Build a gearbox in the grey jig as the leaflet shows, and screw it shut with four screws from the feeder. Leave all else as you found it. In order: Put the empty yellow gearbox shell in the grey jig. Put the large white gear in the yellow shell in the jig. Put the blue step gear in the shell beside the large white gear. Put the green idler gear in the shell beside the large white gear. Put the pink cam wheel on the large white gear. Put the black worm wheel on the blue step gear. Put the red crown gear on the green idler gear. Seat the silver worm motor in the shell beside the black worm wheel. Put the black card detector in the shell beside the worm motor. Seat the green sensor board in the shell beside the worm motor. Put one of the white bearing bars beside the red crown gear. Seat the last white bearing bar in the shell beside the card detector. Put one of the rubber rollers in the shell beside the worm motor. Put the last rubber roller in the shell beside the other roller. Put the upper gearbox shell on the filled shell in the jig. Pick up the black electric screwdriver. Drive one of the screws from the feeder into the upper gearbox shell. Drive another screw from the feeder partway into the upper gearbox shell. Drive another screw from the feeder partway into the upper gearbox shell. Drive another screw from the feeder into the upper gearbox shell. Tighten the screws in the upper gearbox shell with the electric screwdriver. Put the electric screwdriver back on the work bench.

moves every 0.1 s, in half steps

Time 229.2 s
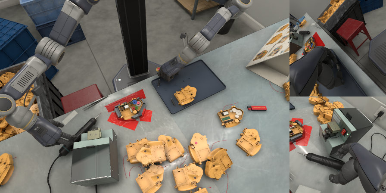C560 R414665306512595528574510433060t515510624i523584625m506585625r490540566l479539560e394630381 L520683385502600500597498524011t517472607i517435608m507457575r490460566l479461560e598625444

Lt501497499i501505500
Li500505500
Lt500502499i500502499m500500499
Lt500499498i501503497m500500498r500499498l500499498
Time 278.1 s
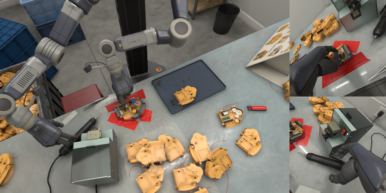C560 R414665306512595528574510433060t515510624i523584625m506585625r490540566l479539560e394630381 L464677351500600500455500589000t533421594i529390621m505460564r490463559l478462554e527626398

hold
L503500503
L501504504
L499504504
L499504504
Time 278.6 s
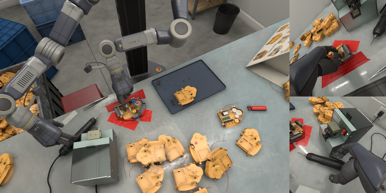C560 R414665306512595528574510433060t515510624i523584625m506585625r490540566l479539560e394630381 L464677351500600500455500589000t533421594i529390621m505460564r490463559l478462554e527626399

L501504504
L501504504
L500504502
L500504502
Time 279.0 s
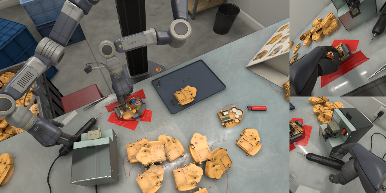C560 R414665306512595528574510433060t515510624i523584625m506585625r490540566l479539560e394630381 L464679352500600500455500589000t533421594i529390621m505460564r490463559l478462554e527627399

L499504502
L498502500
L498500500
L496498501
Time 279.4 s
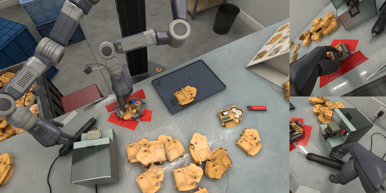C560 R414665306512595528574510433060t515510624i523584625m506585625r490540566l479539560e394630381 L463679351500600500455500589000t533421594i529390621m505460564r490463559l478462554e526627399

L496498499
L496498499e493490498
hold
hold
